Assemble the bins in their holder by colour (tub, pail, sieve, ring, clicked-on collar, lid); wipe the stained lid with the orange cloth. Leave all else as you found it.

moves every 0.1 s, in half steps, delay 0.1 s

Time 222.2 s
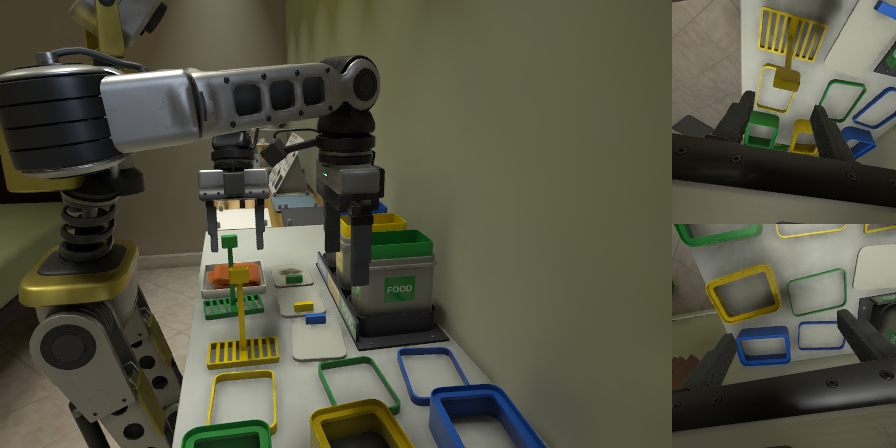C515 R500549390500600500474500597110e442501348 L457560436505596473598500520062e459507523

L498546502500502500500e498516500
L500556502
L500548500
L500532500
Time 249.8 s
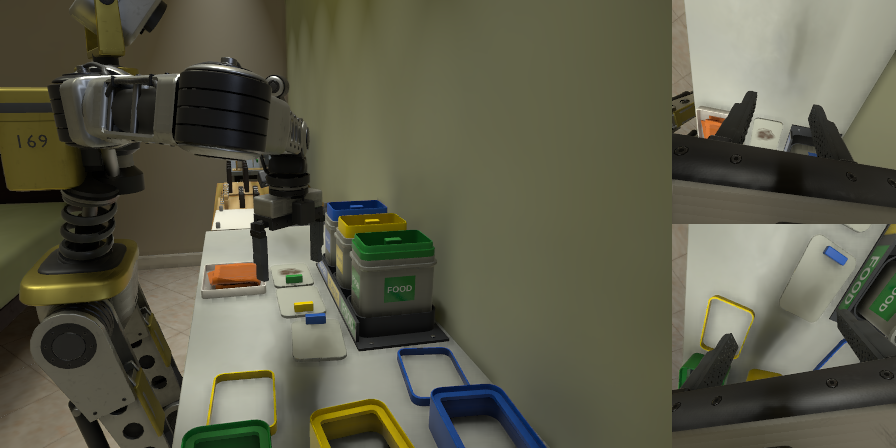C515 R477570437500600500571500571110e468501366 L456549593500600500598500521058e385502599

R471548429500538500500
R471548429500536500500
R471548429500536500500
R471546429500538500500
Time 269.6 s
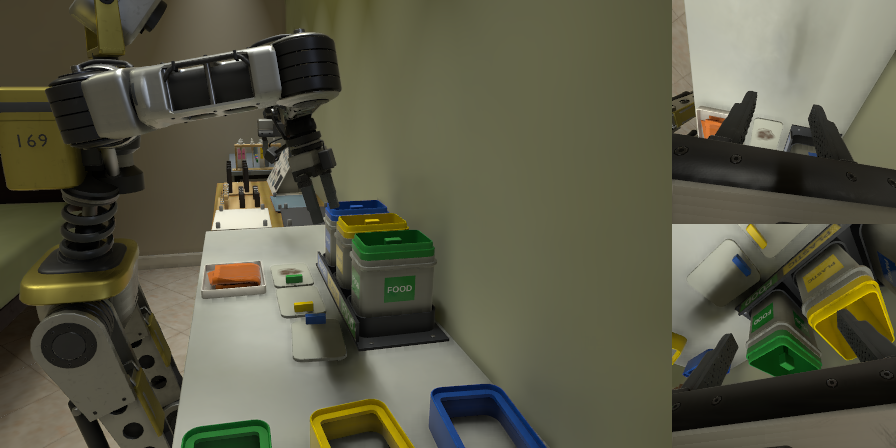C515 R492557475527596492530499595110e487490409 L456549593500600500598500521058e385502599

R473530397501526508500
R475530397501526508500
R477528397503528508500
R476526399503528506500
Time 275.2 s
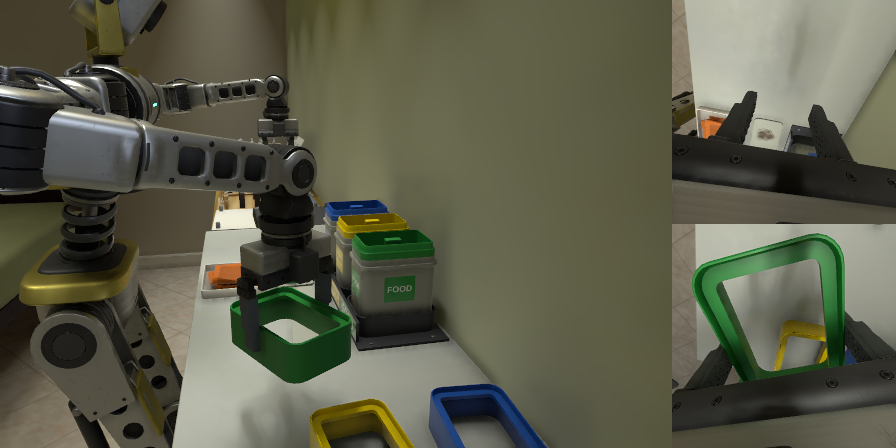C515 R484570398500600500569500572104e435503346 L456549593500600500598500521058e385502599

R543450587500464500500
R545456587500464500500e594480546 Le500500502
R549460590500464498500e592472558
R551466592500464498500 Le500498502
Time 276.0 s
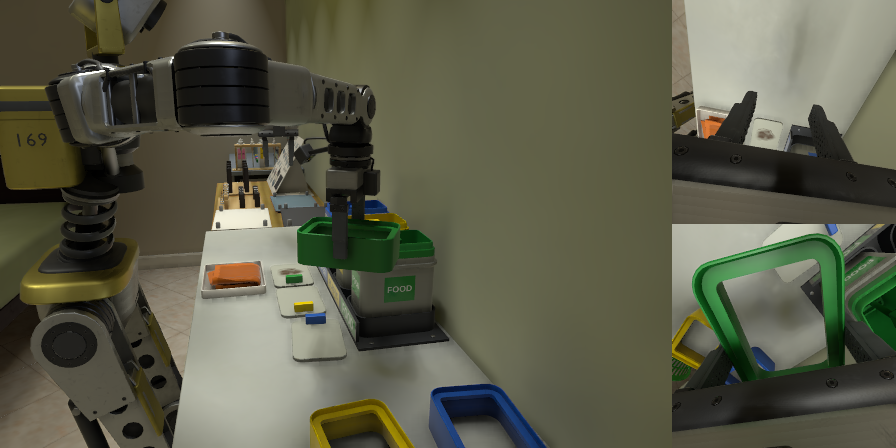C515 R504556435500600500523500597104e470495369 L456549593500600500598500521058e385502599

R559496593500464498500
R559498591502464498500
R557500588502464498500
R552502580500468500500
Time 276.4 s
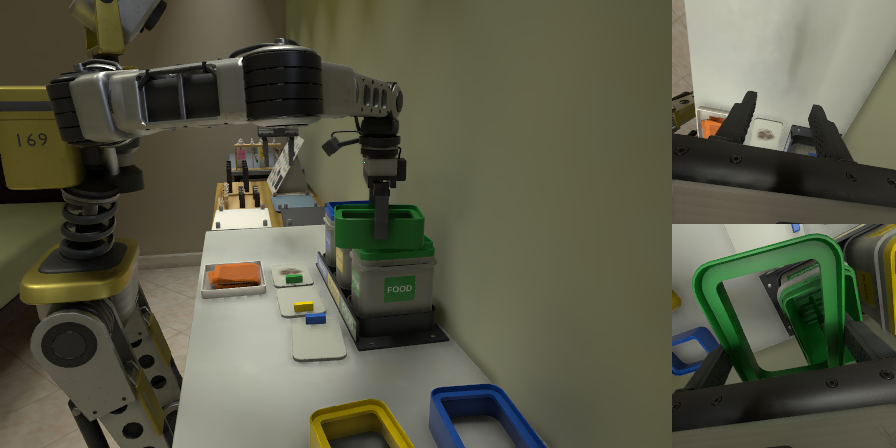C515 R517555456500600500496500600104e483495389 L456549593500600500598500521058e385502599

R538502558500476500500
R525502535500486498500
R513502513500494498500
hold
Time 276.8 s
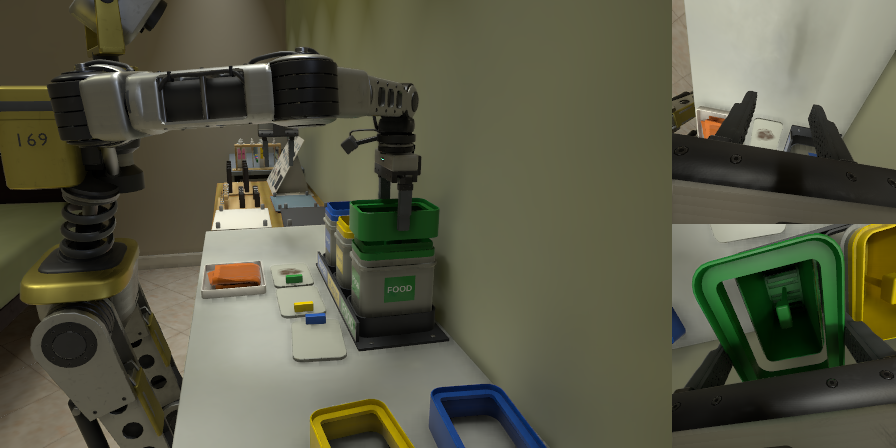C515 R525555467500600500480500598104e487496405 L456549593500600500598500521058e385502599

hold
R500500500
R500502500
R500508500
R500512498
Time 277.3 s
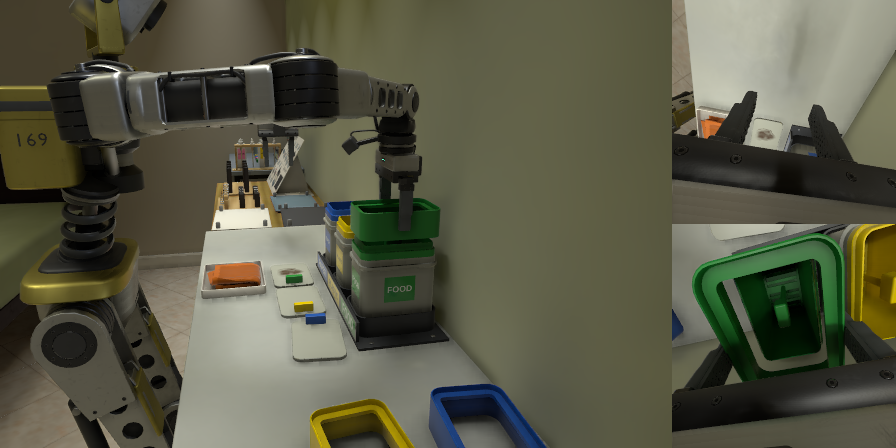C515 R525556467500600500480500598104e487496406 L456549593500600500598500521058e385502599

R500518498
R500522500
R500524500
R500526500
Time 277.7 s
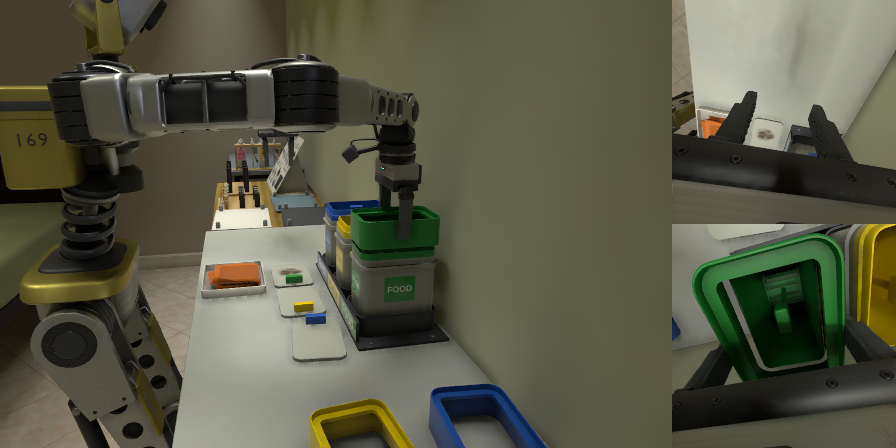C515 R525561467500600500480500598104e487498406 L456549593500600500598500521058e385502599

R500526500
R500524500
R500522500
R500520500
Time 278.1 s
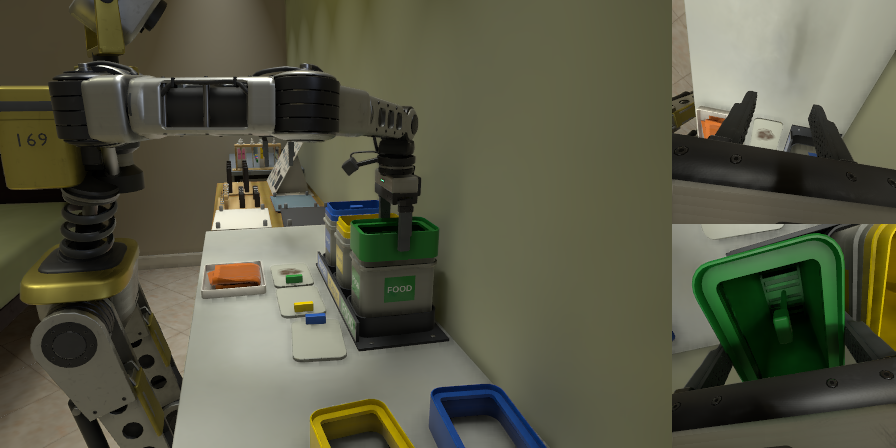C515 R525566467500600500480500598104e487501406 L456549593500600500598500521058e385502599

hold
hold
hold
R500508500
R502516500
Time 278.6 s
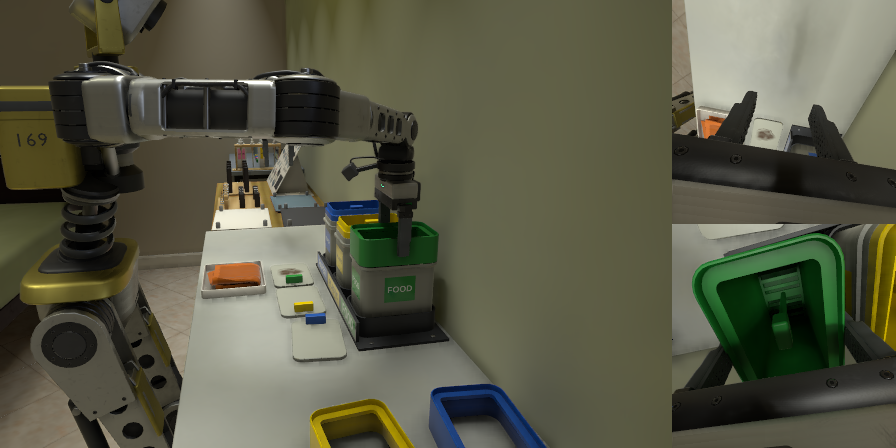C515 R525567467500600500480500598104e487502406 L456549593500600500598500521058e385502599

R502526500
R500536500
R500544500
R500550498
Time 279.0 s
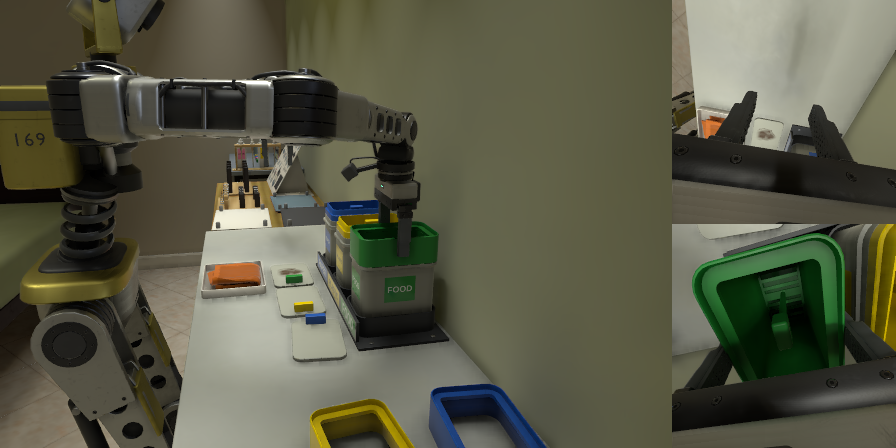C515 R525568467501600500480500598104e488502407 L456548593500600500598500521058e385502599

R502550498
hold
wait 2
R500538500
R500526500
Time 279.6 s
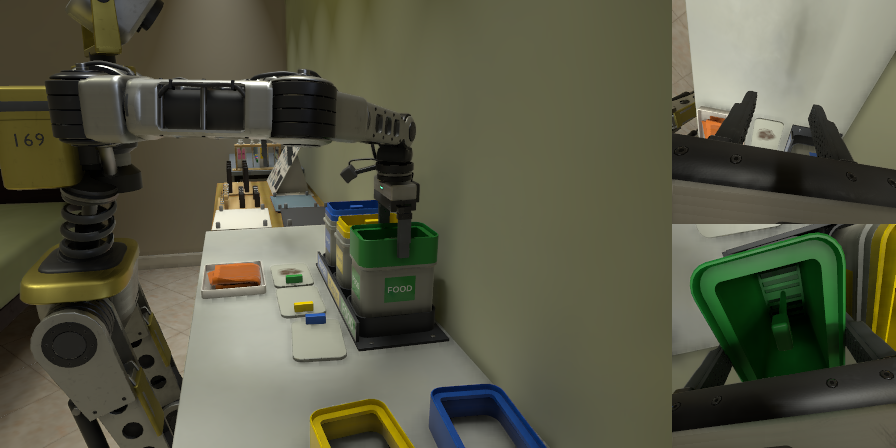C515 R525568467502600500480500598104e488502406 L455549593500600500598500521058e385502599

R500510500
R500494500
R500486500
R500478500
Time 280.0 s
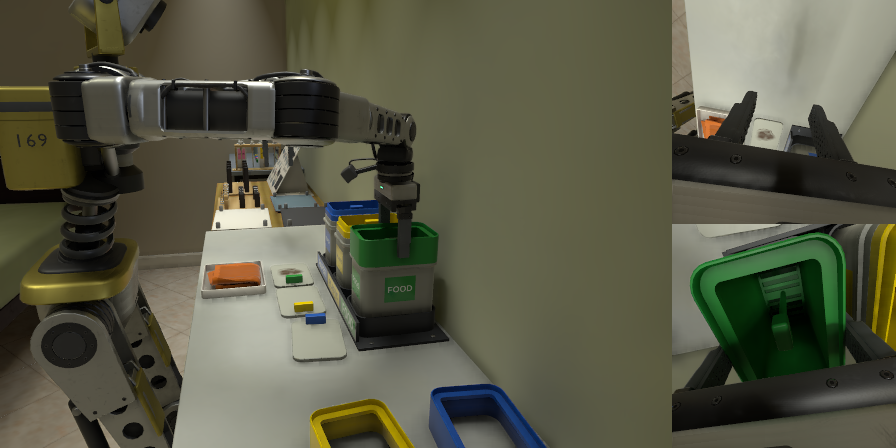C515 R525568467501600500480500598104e487502406 L456549593500600500598500521058e385502599

hold
hold
hold
R500500500
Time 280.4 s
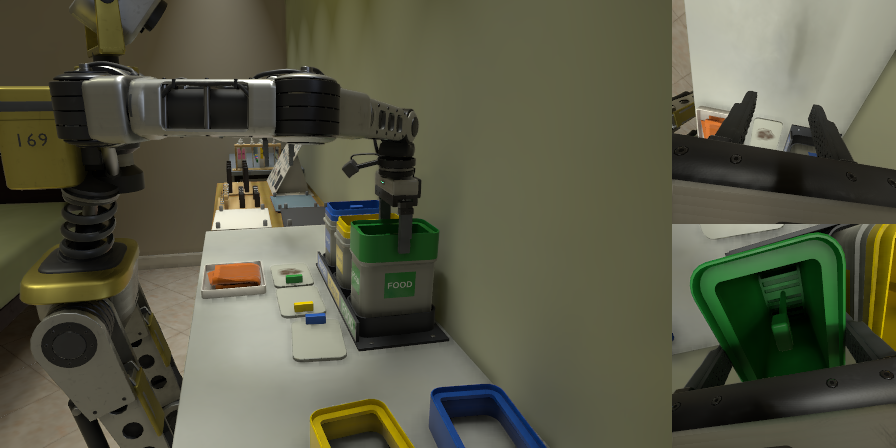C515 R525566467500600500480500598104e487501406 L456549593500600500598500521058e385502599

R498504500
R498508500
R500508500
R500500500
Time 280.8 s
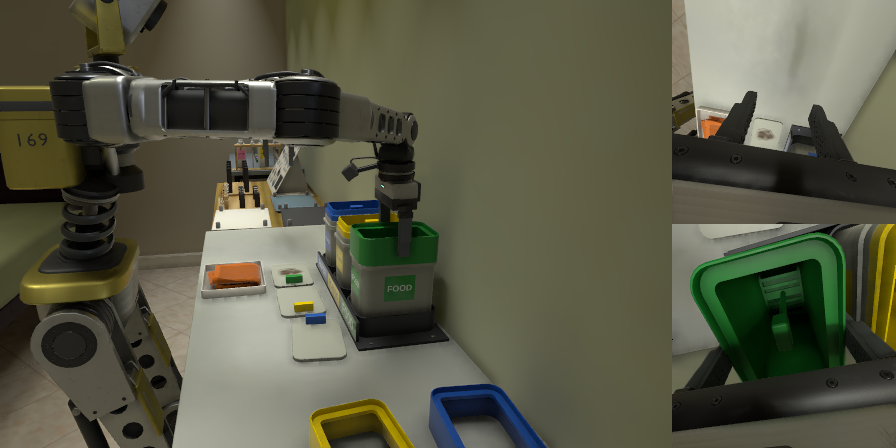C515 R525568467501600500480500598104e487502406 L456549593500600500598500521058e385502599

hold
hold
R498500500500500500510
hold
hold
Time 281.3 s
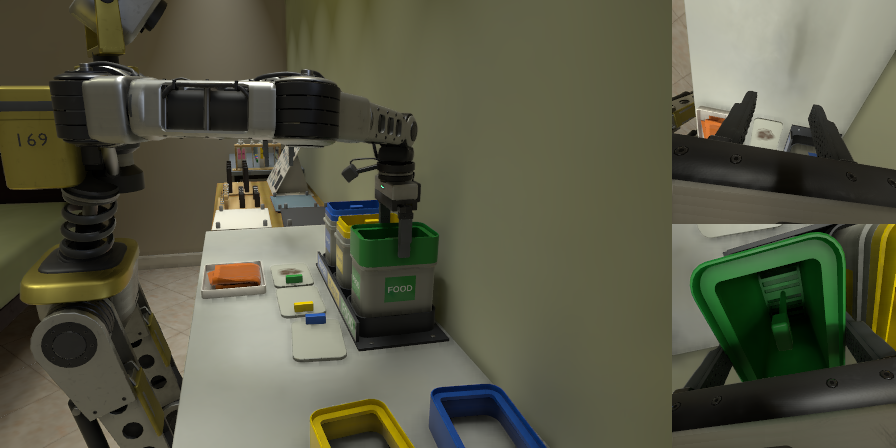C515 R525568467501600500480500598110e487502406 L456549593500600500598500521058e385502599

hold
hold
hold
R500488500
R500470500
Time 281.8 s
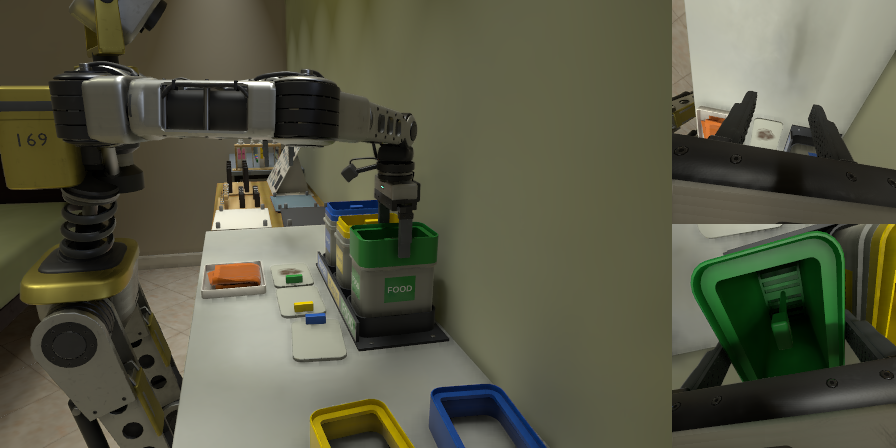C515 R525568467501600500480500598110e487502406 L456549593500600500598500521058e385502599

R500442498500506500500
R499420492500514500500
R493416471500524500500
R486426446500532502500e483456448
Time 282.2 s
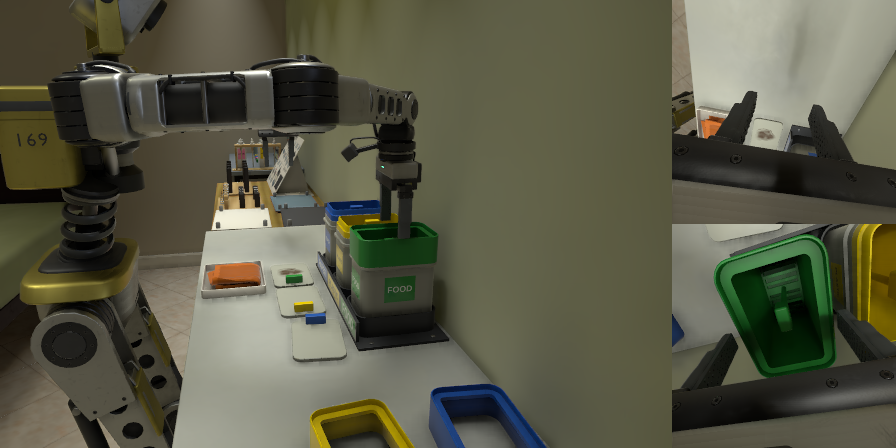C515 R524554466501600500487500599110e486495402 L456549593500600500598500521058e385502599

R480452421500534502500e477470429
R478478407500536500500
R476500401500536500500
R474512401500536502500
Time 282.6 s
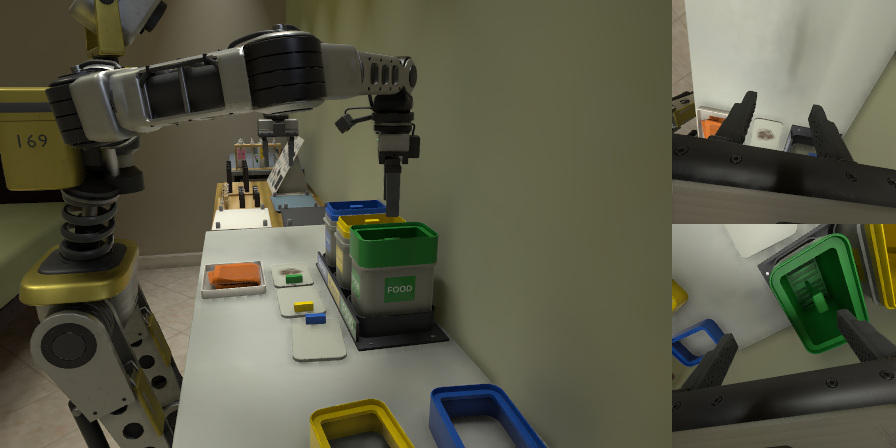C515 R521545450501600500510500599110e482491389 L456549593500600500598500521058e385502599

R476522401500536502500
R480530403500536500500
R482536406500534500500
R482542406500534502500
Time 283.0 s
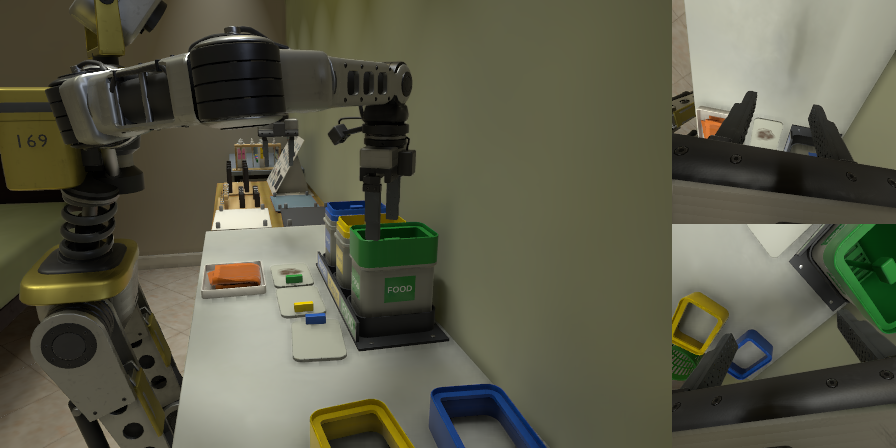C515 R515550426501600501541499591110e469495367 L456549593500600500598500521058e385502599

R484546408500536502500
R485550410498536500500
R487552412498536500500
R487556414500536500500
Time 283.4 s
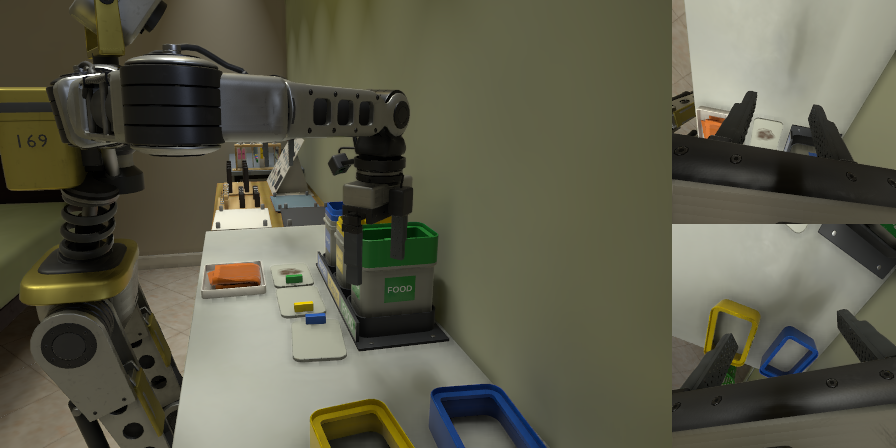C515 R511561406500600500564500577110e457500356 L456549593500600500598500521058e385502599

R489558414500534500500
R489560416500534500500
R488560418500536500500
R490560419500536500500
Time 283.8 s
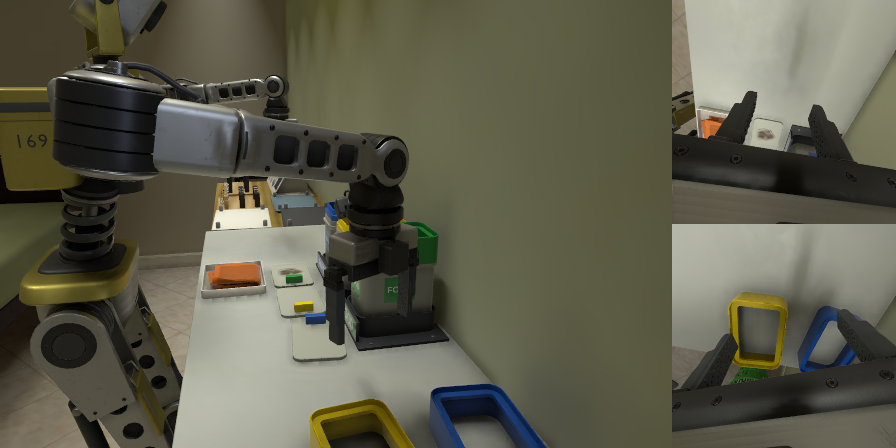C515 R509572389500600500580500560110e449503351 L456549593500600500598500521058e385502599

R490558421500534500500
R491552429500530500500
R493540449500522500500
R495526469498514500500
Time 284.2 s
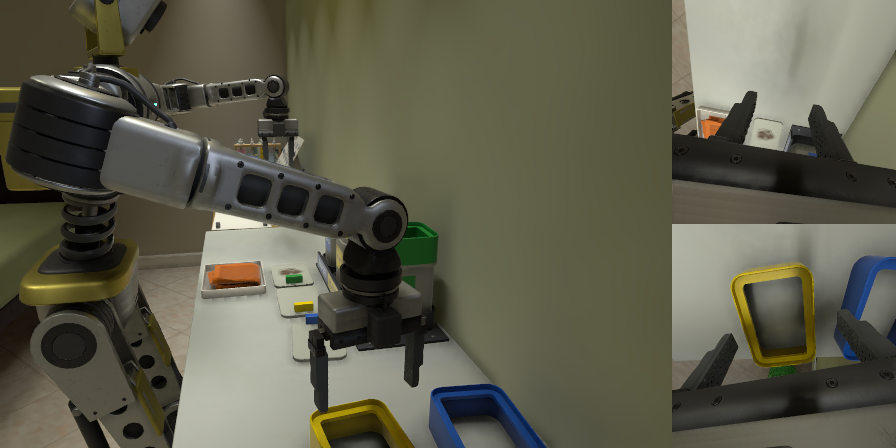C515 R507585372500600501593500537110e443504349 L456549593500600500598500521058e385502599

R499512486
R500502496500502500500
hold
hold
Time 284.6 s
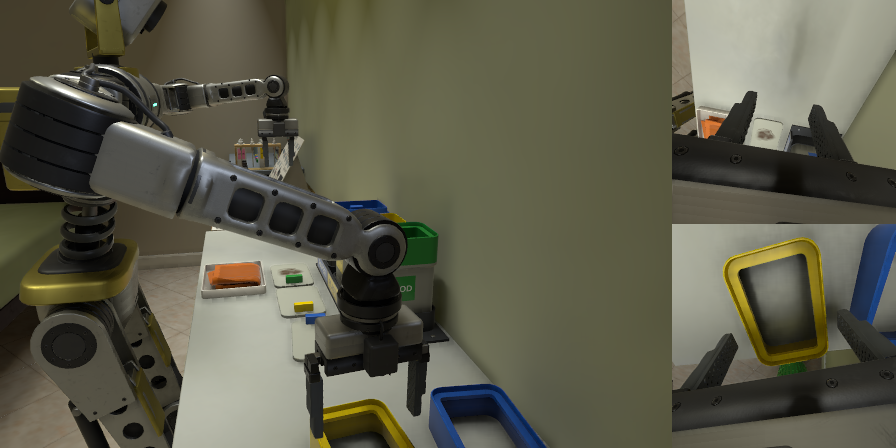C515 R506588368500600500595500531110e443505348 L456549593500600500598500521058e385502599

R500508502
R498520502
R498536500
R498548500
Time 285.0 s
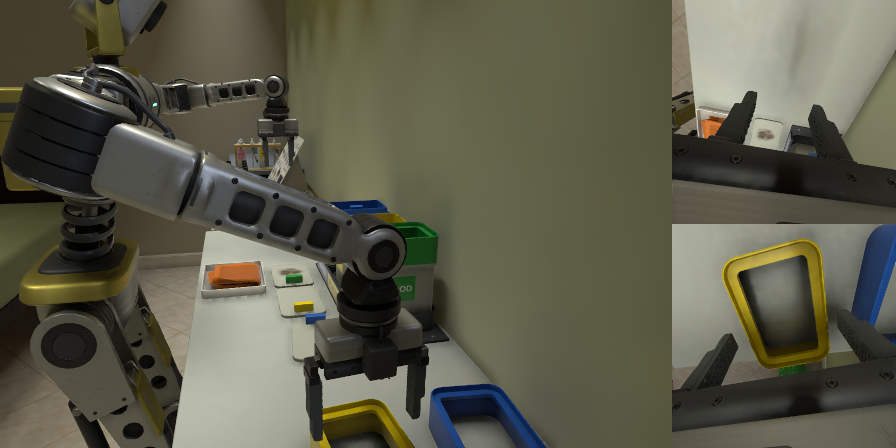C515 R506591368500600500595500531110e444505349 L456549593500600500598500521058e385502599

R500550502e523502508
R500544500
R502530500
R498522500
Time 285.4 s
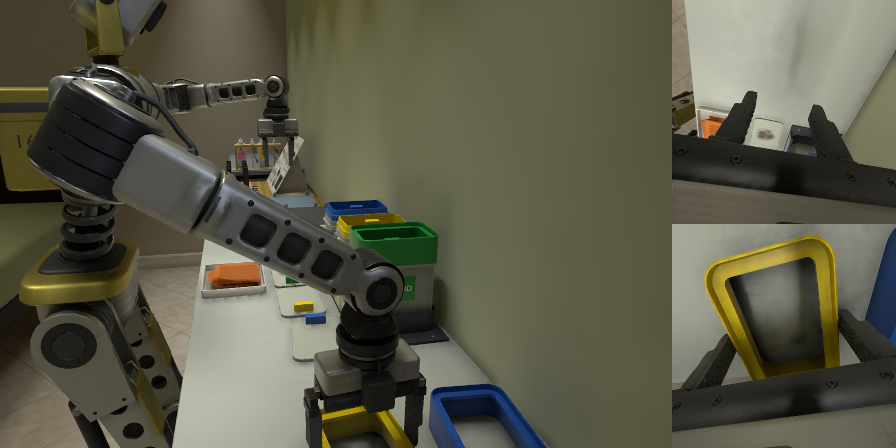C515 R506600368500600500595500531110e448506351 L456549593500600500598500521058e385502599

R500510502
R500504500
hold
hold
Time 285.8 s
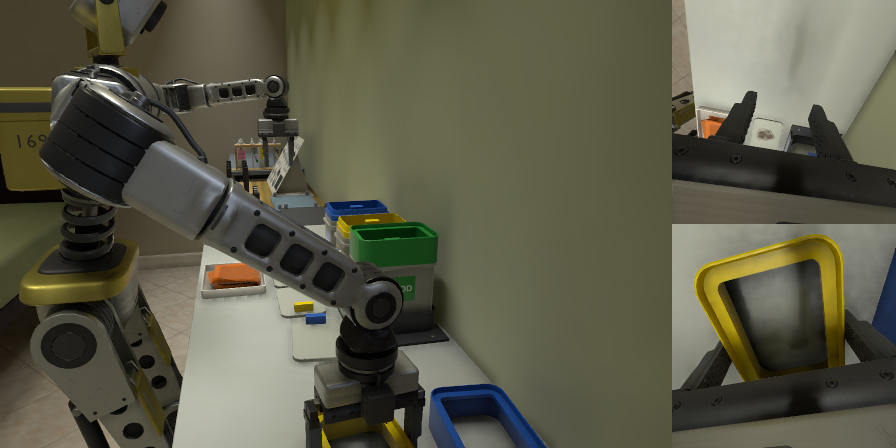C515 R506603368500600500595500531110e449507352 L456549593500600500598500521058e385502599

R500500500500500500484
hold
hold
hold
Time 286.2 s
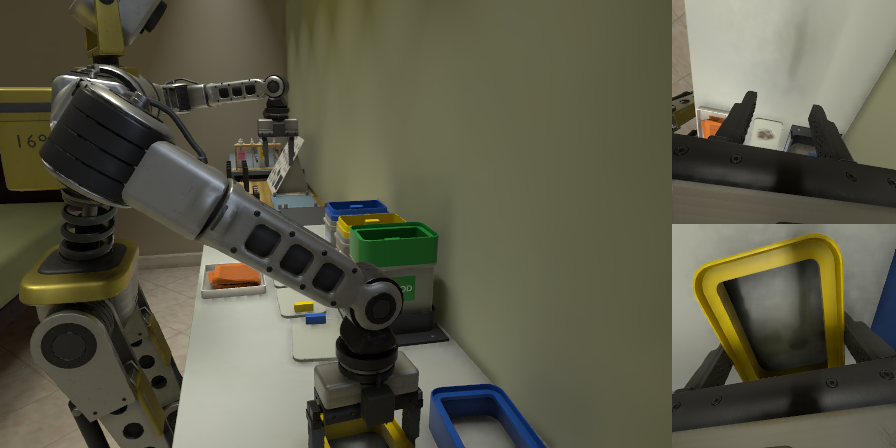C515 R506604368500600500595500531104e449507352 L456549593500600500598500521058e385502599

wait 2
R500486502
R501472510
R502456534
R504444559500498500500
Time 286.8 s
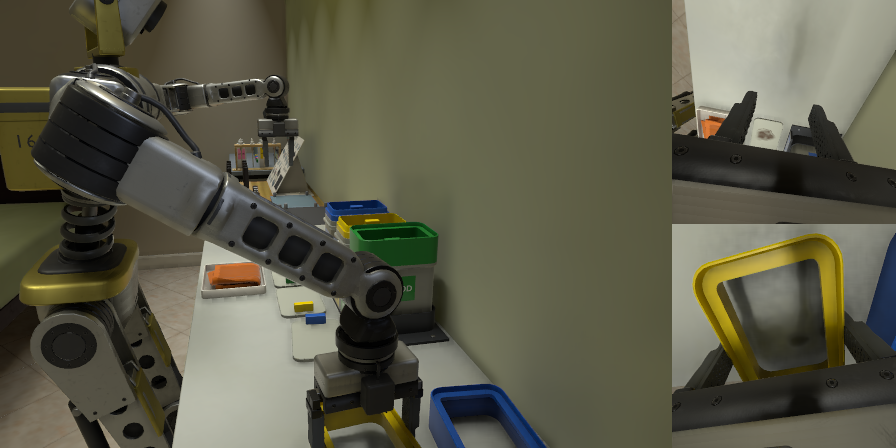C515 R506599370500600500595500531104e448506351 L456549593500600500598500521058e385502599

R502436573500488500500
R502436579500478500500
R503436583500472500500
R503436583500470500500
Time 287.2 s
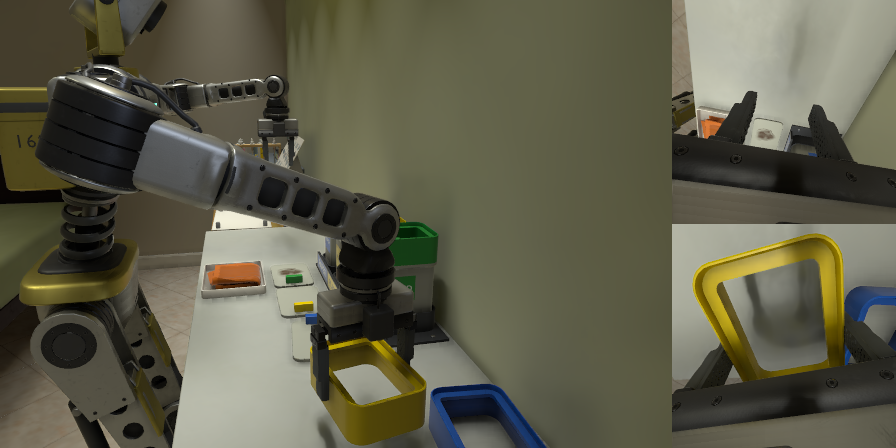C515 R507584388501600500590499544104e449504352 L456549593500600500598500521058e385502599

R503438583500468500500
R503438585500468502500
R505438585500468502500
R503440585502468500500e545478535
